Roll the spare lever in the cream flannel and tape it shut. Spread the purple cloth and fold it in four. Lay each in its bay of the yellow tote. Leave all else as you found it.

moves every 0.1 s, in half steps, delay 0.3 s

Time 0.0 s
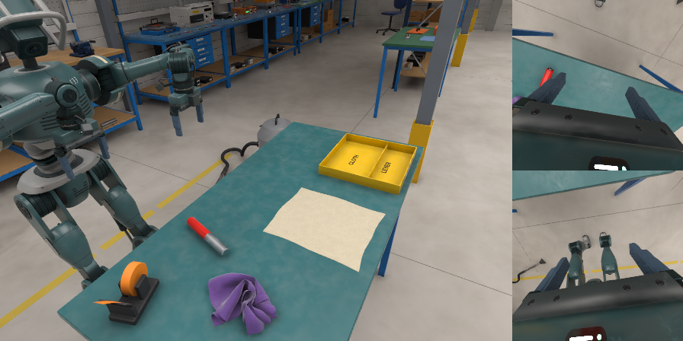C532 R374618446500600500456500410110e334574384 L438616501499600500545500589110e424571574

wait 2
L502502496499502498500
L508504490494504494500
L513508483492506491500
L518510479490510488500
L521510470487514482500
L525510465483516480500e499502503
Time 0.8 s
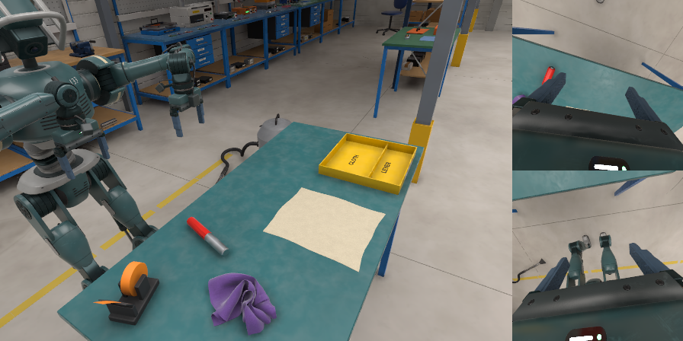C532 R374618446500600500456500410110e334574384 L439617499503600497548502588110e424572574

L528508459481520477500e499502503
L531504452477524472500e499504503
L531500445477530467500
L530494443477534463500
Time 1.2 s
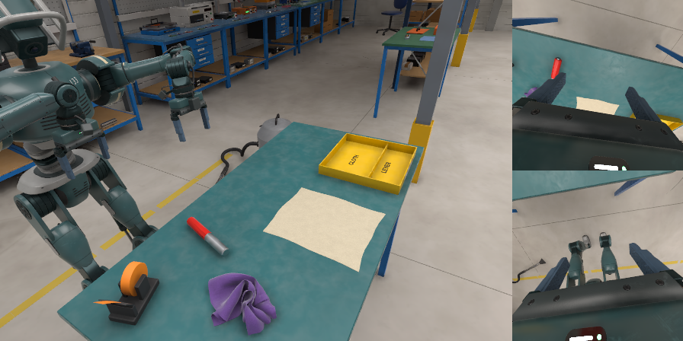C532 R374618446500600500456500410110e334574384 L445619491516597483559504581110e424573574

L532482438473538458500e499510510
L532466435472540451500e497502511
L532450438472544444500e496500512
L529432441474546436500e496506519
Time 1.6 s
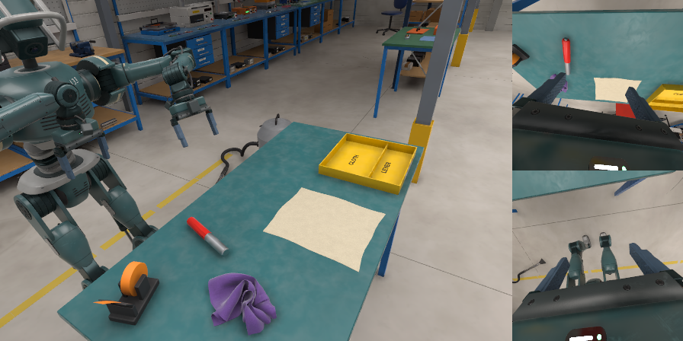C532 R374618446500600500456500410110e334574384 L451617478534585460577499563110e424575575

L524412447475548426500e494502520
L510400456478550419500e492496524
L494394464482550415500e490494522
L474394469486552410500e490494525
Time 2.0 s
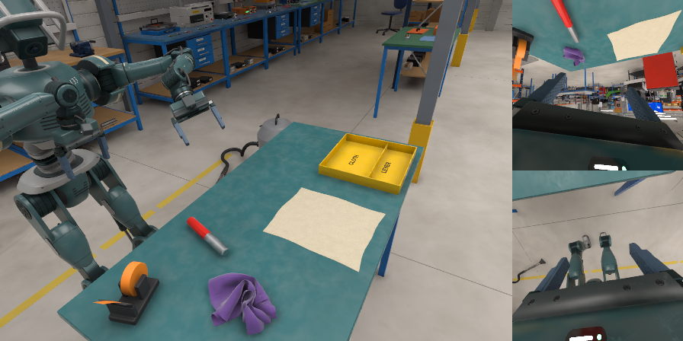C532 R374618446500600500456500410110e334574383 L458603465549554431587468537110e423575578

L451410479492554408500e490498525
L430426487495556406500e488496526
L415448497500556406500
L403474507506558404500
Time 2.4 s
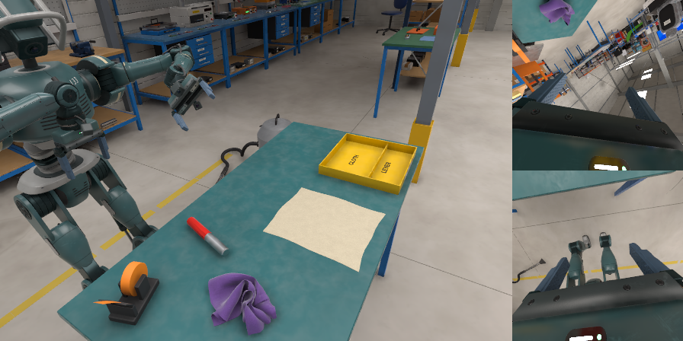C532 R374618446500600500456500410110e334574384 L452581459538514409559420512110e421574584

L400500518512558405500
L400530529516558405500
L407554540521558409500e487498525
L421576552524556414500e487502525
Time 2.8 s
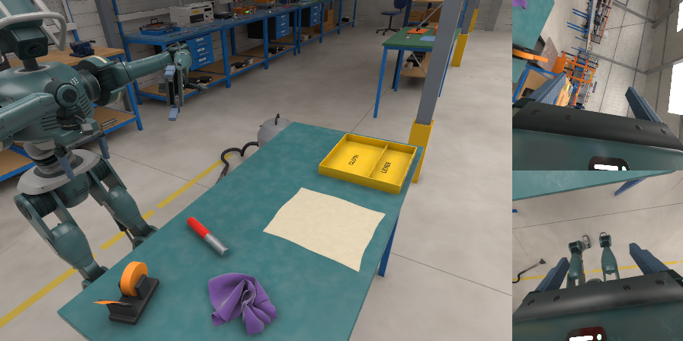C532 R374618446500600500456500410110e334574384 L433575460501503400493400497110e418573589

L439592564529556418500e488502522
L457600574532554423500e488502519
L477602583535550428500e488502519
L495600590538548433500
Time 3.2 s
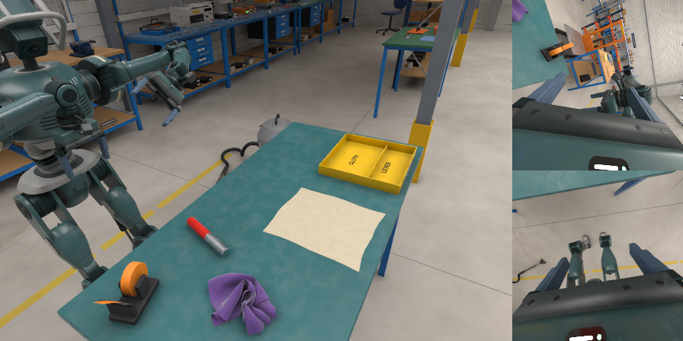C532 R374618446500600500456500410110e334574384 L415590471469530410432427499110e415572594

L513594596540544440500
L522586599541542446500
L532572600543536452500
L537558597542532457500
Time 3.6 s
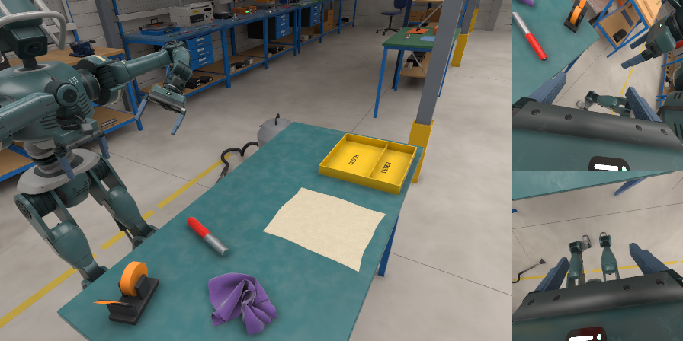C532 R374618446500600500456500410110e334574383 L413612491466568435407468515110e412572599

L540546593540528463500
L540536586537522469500
L539524577533518474500
L534516569531516478500
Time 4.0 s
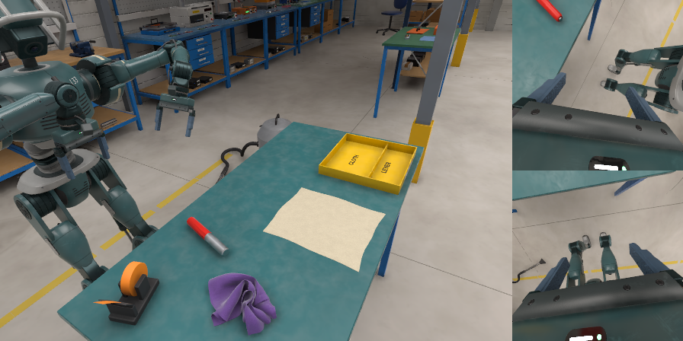C532 R374618446500600500456500410110e334574383 L421625512480592467406492534110e410572602

L529510557526512481500
L524506546522508486500
L518502536517506489500
L513502525512504493500
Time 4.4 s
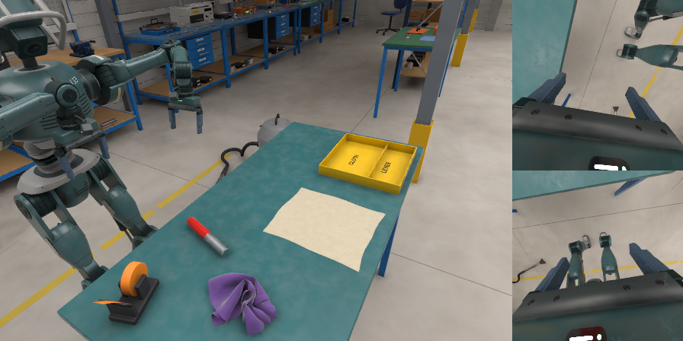C532 R374618446500600500456500410110e334574383 L429629527494599490410499544110e408572604

L507500515507502496500
hold
L500500500
hold
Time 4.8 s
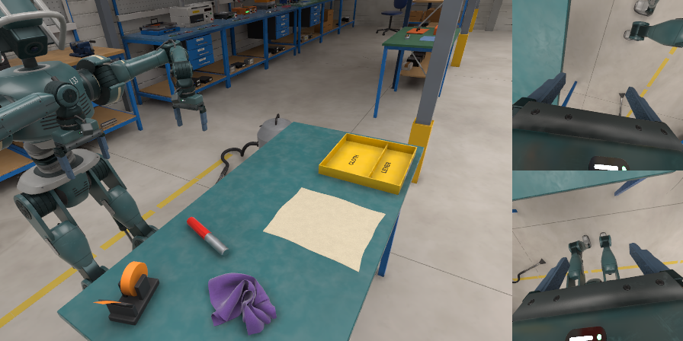C532 R374618446500600500456500410110e334574383 L432629533500600500412500547110e408572605

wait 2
B503502500
B508506499
B513511498
B517515497
B522519497
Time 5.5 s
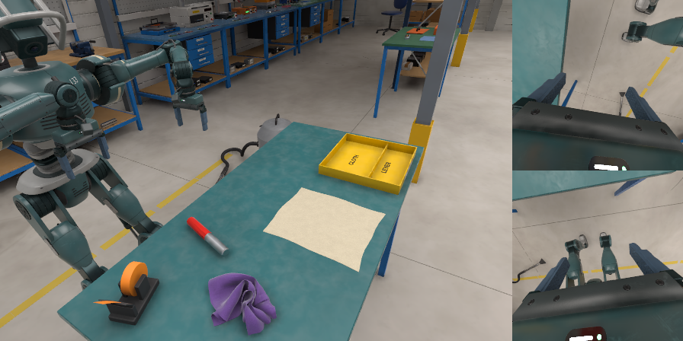C532 R375618446500600500456500410110e335574384 L432629533500600500412500547110e410572605

B527522496
B531525495
B535529495
B538531495
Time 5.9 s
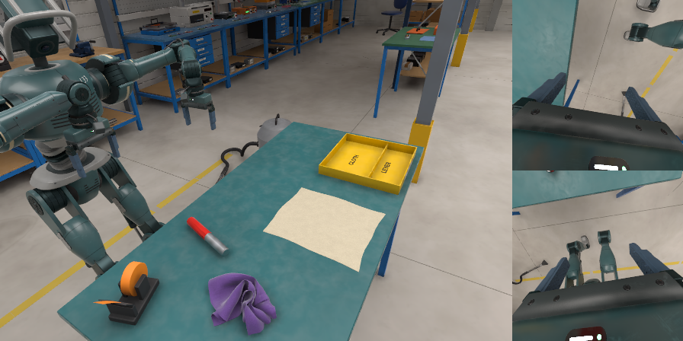C532 R385618448500600500455500411110e346574386 L443629535500600500412500548110e422572607

B541533494
B542535493
B544537493
B546538493
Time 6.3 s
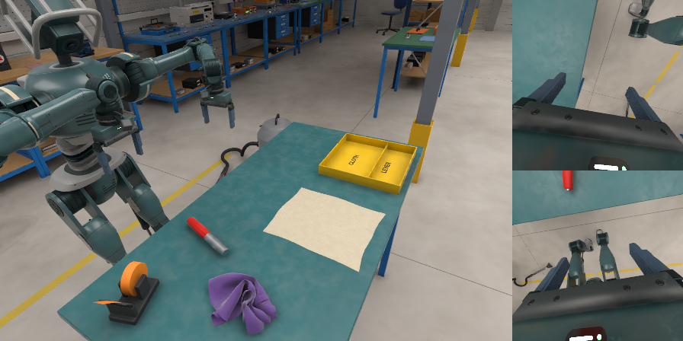C532 R404618452500600500453500412110e364574390 L463629537500600500413500550110e444572609

B546537493
B546537493
B545537494
B544537494
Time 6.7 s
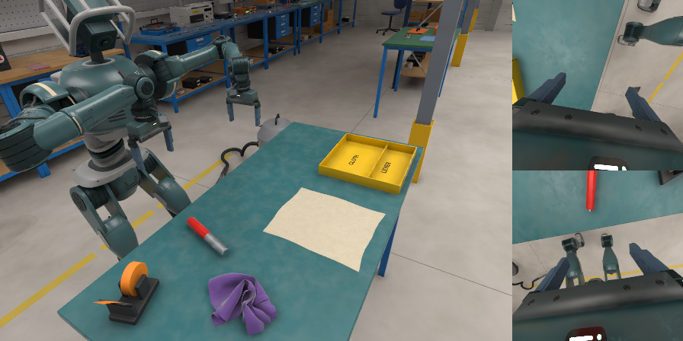C532 R427618455500600500451500413110e386574395 L489629540500600500414500551110e471572612

B543535494
B541534493
B538531494
B534528495
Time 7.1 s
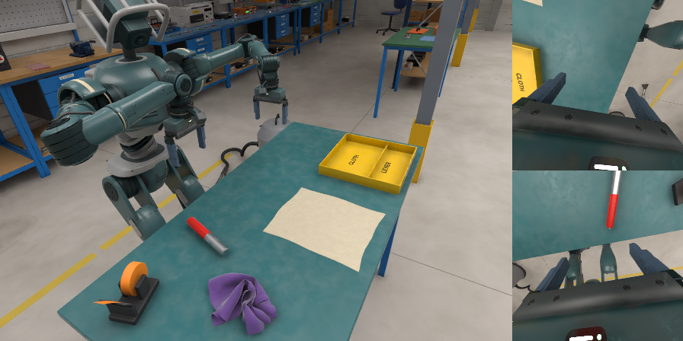C532 R451618458500600500450500414110e409574399 L514629542500600500415500553110e498572615

B531525496
B527522496
B523519496
B518515497
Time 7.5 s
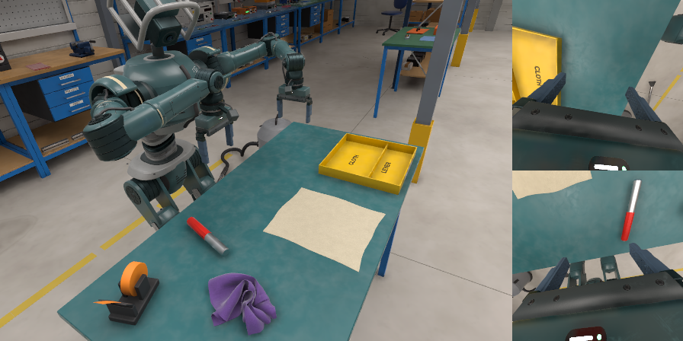C532 R470618461499600500448500414110e426574402 L535629543500600500416500554110e519572616

B513511498
B508507499
hold
hold
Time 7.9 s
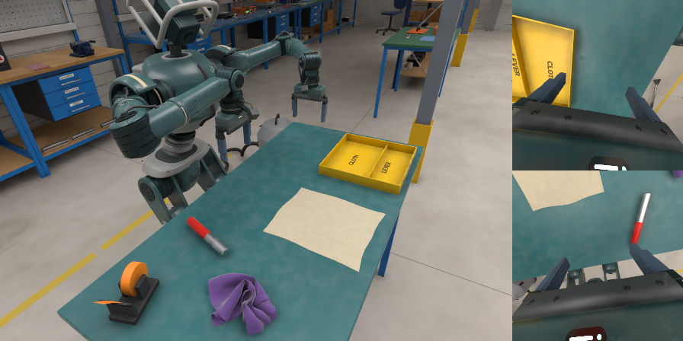C532 R482618462499600500447500415110e436574403 L547630543500600500417500555110e530572616

hold
hold
hold
R486522485500504500495
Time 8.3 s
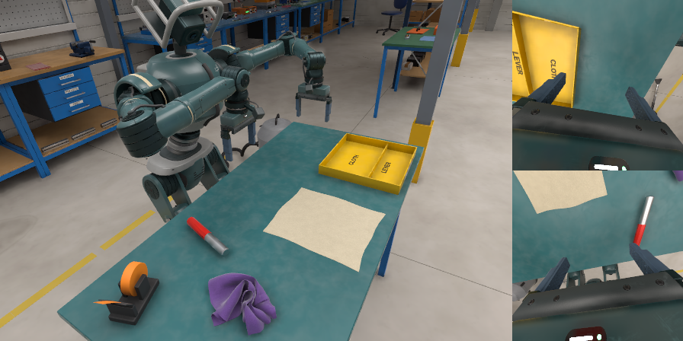C532 R483618462500600500447500415110e437574403 L548629543500600500417500555110e531572617

R468546468500510500478
R452566454500516500500
R445576447500518500475
R441582443500518500500
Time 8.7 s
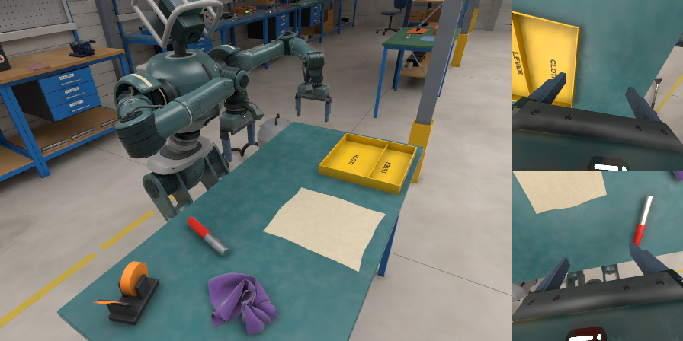C532 R481622460500600500446500416101e432577401 L548630543500600500417500555110e531572617

R439584441500520500481
R439586441500518500500
R442586442497514499500
R445584447497512499500
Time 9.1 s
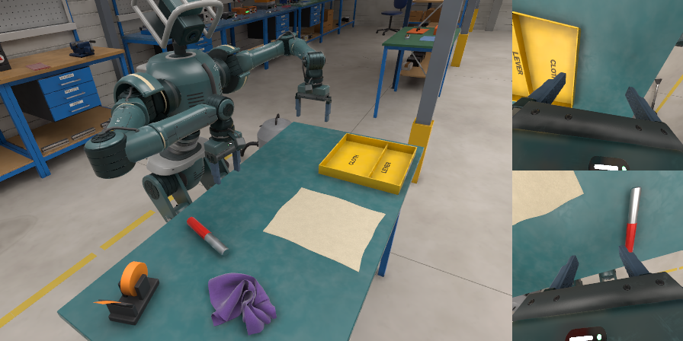C532 R469638448500600501435500424067e410586397 L548629543500600500417500555110e531572617

R451580453500510500500
R465570463500506500500
R479554478
R489532490
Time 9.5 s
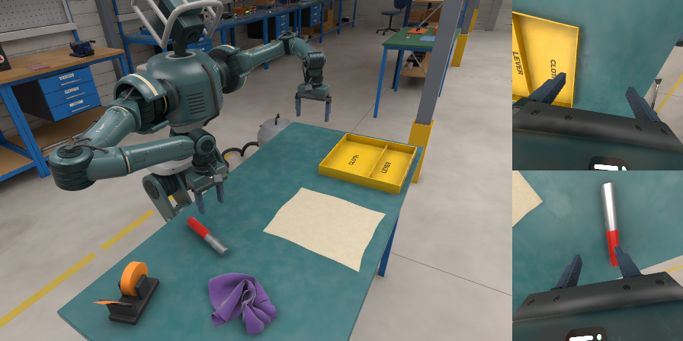C532 R457657436500600500427500432060e391590399 L548629543500600500417500555110e531572617

hold
hold
hold
hold
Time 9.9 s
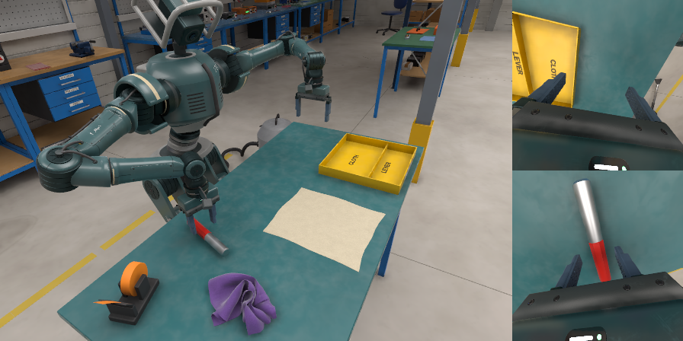C532 R453667432500600500426500433060e387592400 L548629543500600500417500555110e531572617

R502502499500502500496
R500520496
R497538492
R497542492
R501534497
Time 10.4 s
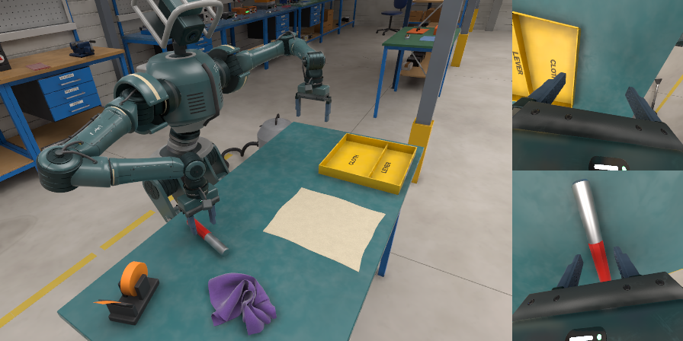C532 R453668432500600500425500434056e388592400 L548629543500600500417500555110e531572617

R500522500
R500510500
hold
R500500500
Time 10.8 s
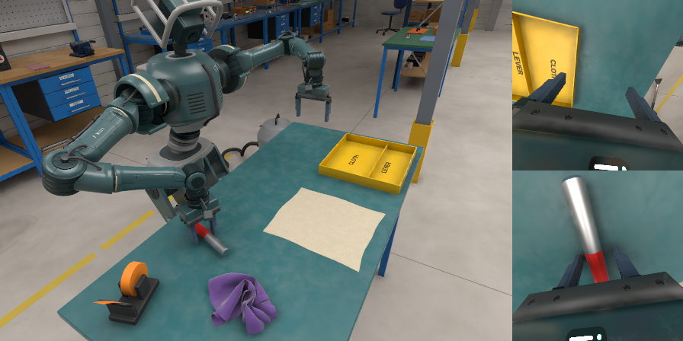C532 R453676431500600500425500434056e389594400 L548629543500600500417500555110e531572617

R500500500
R500502500
R500504500
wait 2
R500504500501500502495
hold
R500504500498500501500
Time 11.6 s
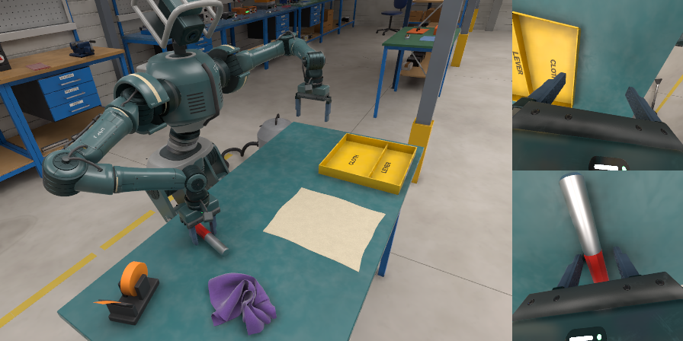C532 R453676431500600500425500434056e389594400 L548629543500600500417500555110e531572617

R499502498498500501495
hold
R498504497500500500495
hold
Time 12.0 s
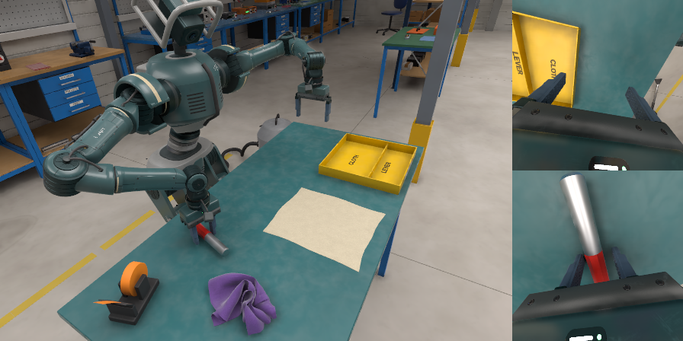C532 R453676431500600500425500434046e389595400 L548629543500600500417500555110e531572617

R497502499498500501495
hold
R499502498500500500495
hold
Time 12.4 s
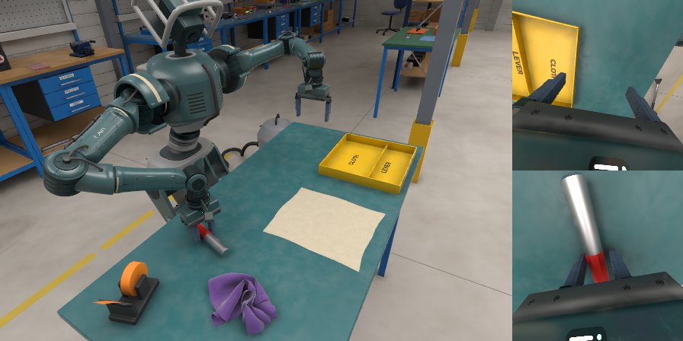C532 R453676431500600500425500434036e389595400 L548629543500600500417500555110e531572617

R499502498498500501495
hold
R500502500500500500495
hold
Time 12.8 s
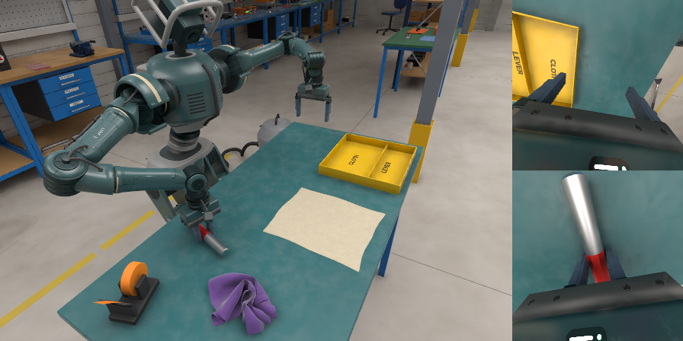C532 R453676431500600500425500434028e389595400 L548629543500600500417500555110e531572617

R499504498
hold
hold
hold
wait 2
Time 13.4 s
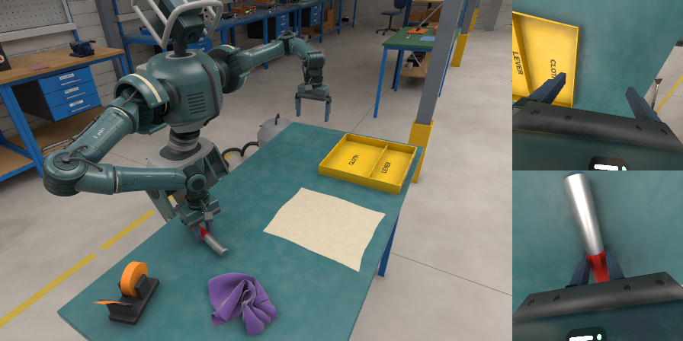C532 R453676431500600500425500434028e389595400 L548629543500600500417500555110e531572617

hold
R503482501
R508458502498504501500
R524436504500510500500
R539424506500516500500
R563432510500526500500
R582450514500534500500
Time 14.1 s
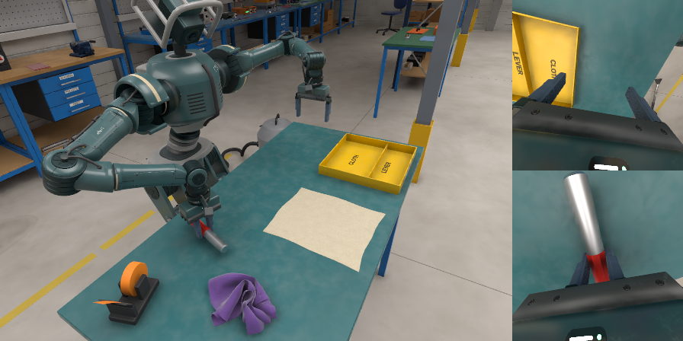C532 R455668431500600500423500436028e390593400 L548629543500600500417500555110e531572617

R601472517500540500500
R610488518500546500500e616512500
R616496519499548498500e617508509
R616498519499548498500
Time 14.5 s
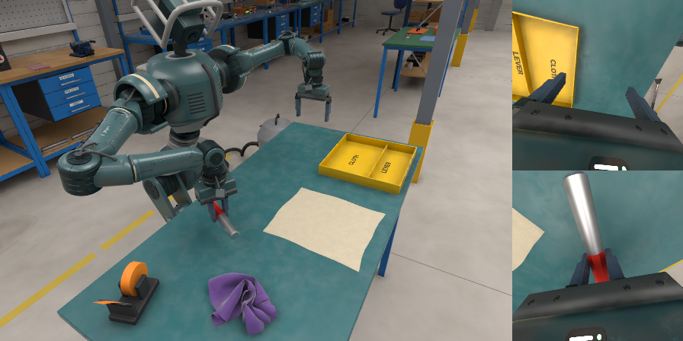C532 R472657434499600500410499456028e406594398 L548629543500600500417500555110e531572616

R616500519499548498500
R618500518499548498500
R618500518498548497500
R618500518498548497500
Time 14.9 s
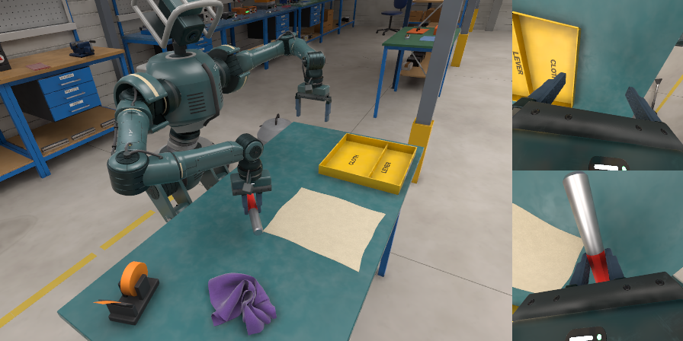C532 R497657438499600500400499492028e432596402 L548629543500600500417500555110e531572616

R614506516499548498500
R611514515499546498500
R598530514498542497500
R587542511498538497500
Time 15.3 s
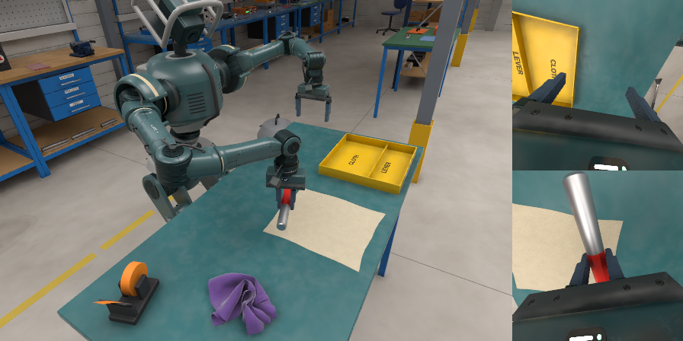C532 R522658443498600500404499528028e454598413 L548629543500600500417500555110e531572616

R563548506499528498500
R539546502499518498500
R516530499
hold
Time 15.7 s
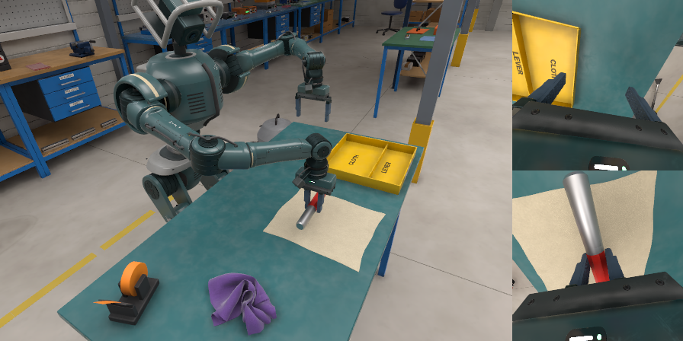C532 R540665446499600500415499553028e468601428 L548629543500600500417500555110e531572616

hold
hold
hold
hold
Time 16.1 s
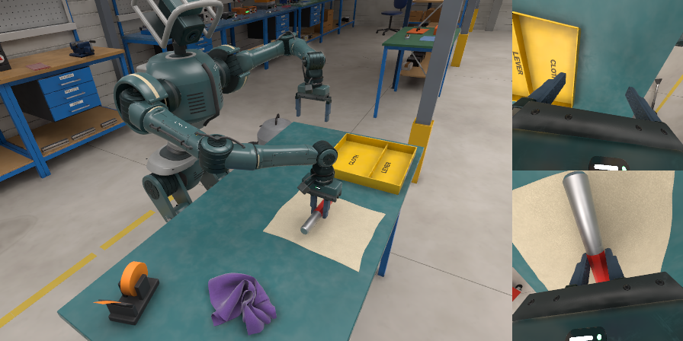C532 R542669446500600500417500556028e470603431 L548629543500600500417500555110e531572616

R502522499500502500500
R502542499500504500518
R501534502
hold
hold
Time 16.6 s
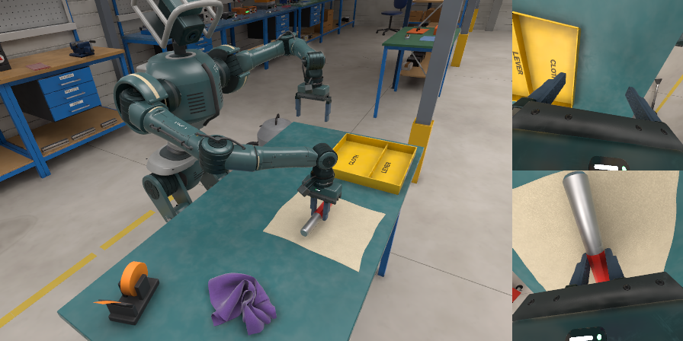C532 R543674446499600500418500557033e470605433 L548629543500600500417500555110e531572617

R499496498
R496482498 L499502498
R489468497 L499504494
R473460495 L497510483
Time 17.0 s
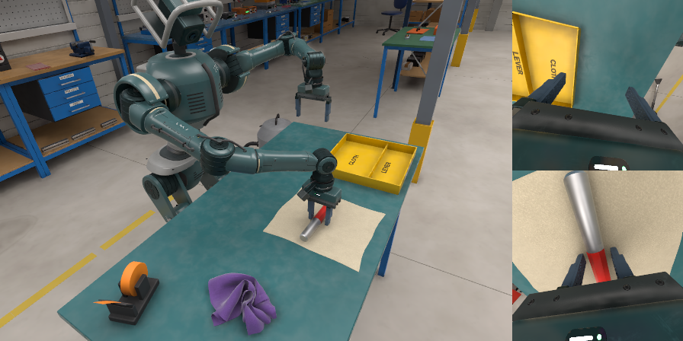C532 R543675446499600500418500557046e470606433 L548629543500600500417500555110e531572617

R460460492502500499497 L493518469500500500483
R446470489 L487532449
R436484488501500502497 L484544432500502500468
R433494488 L480552418
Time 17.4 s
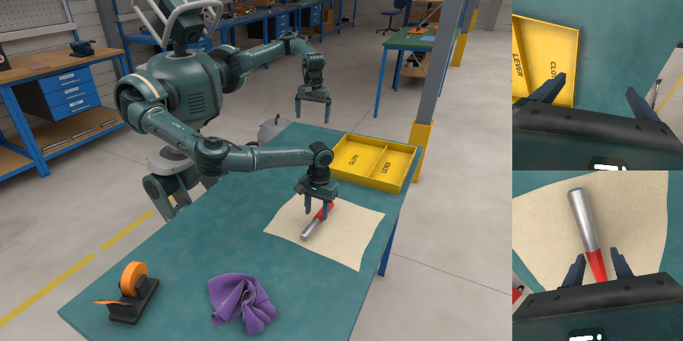C532 R537667445500600500418500557044e465602425 L548632540500600500417500555107e533572613

R436498488500500500497 L480556411500500500468
R439500489 L478558408e534506396
R439500489501500502497 L478560408500502500468e527510400
R438500487 L478560408e520520400
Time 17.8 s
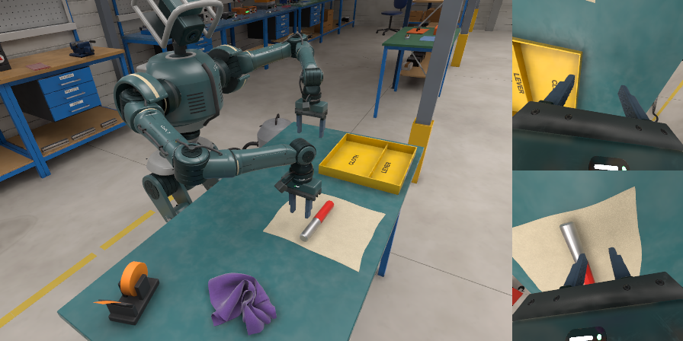C532 R524665442501600500418501557038e454602414 L543643523500600501417500556071e542572596

R438502487 L479558410497500499480e512528398
R440510488 L479558414497500499500e504528405
R444516490 L483558423e499536416
R458524493 L487558442e495536432
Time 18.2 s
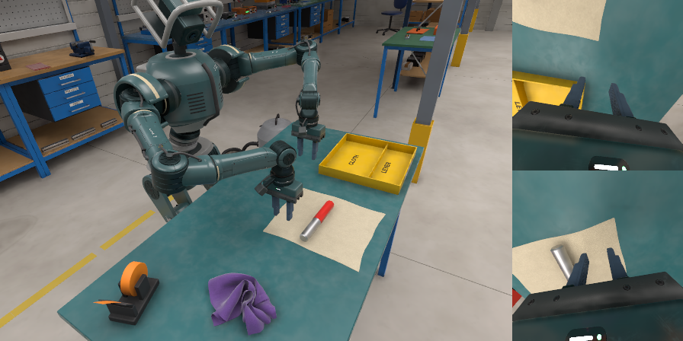C532 R510665440500600500418500557035e442601407 L538656503500600501417499556035e546576574

R471528495 L492556460
R485528498 L496546482
R494522499 L500536493
R500514500 L502520499
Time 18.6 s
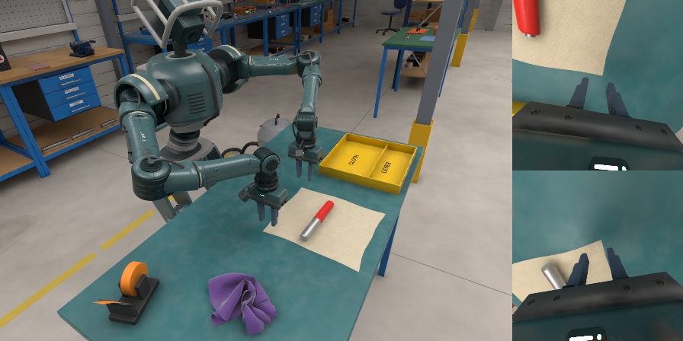C532 R501670438500600500418500557035e434603404 L535668490500600500418499557033e545584558

L501506502
R500500500
L500500500
R500500500
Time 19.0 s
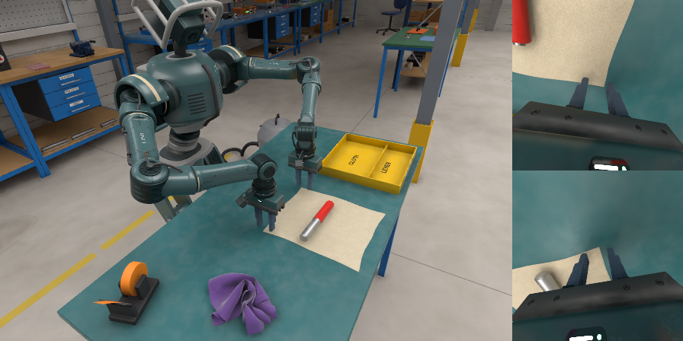C532 R500673438500600500418500557035e434605404 L535673489500600500418500557033e545586557

R506506506 L496506498
R511512510 L493512497
R510516508 L496516498
R504514502 L500514500
R500512500 L500512500500502500500
